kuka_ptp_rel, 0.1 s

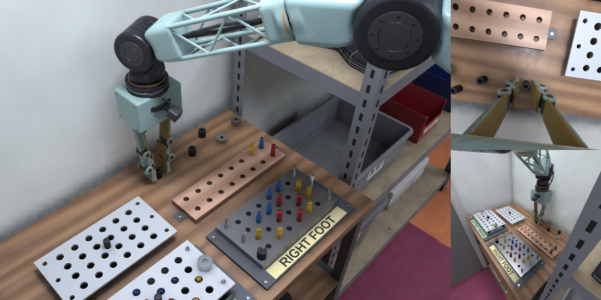R joints -36 77 35 0 67 24, 920 638 883, 0 0 -100, -20 98 0, 30. Torso joints 238. Base. Camera 153 950 1688, 61 -41 -68, -54 -84 1

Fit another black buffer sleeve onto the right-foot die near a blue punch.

GRIP(16.7)
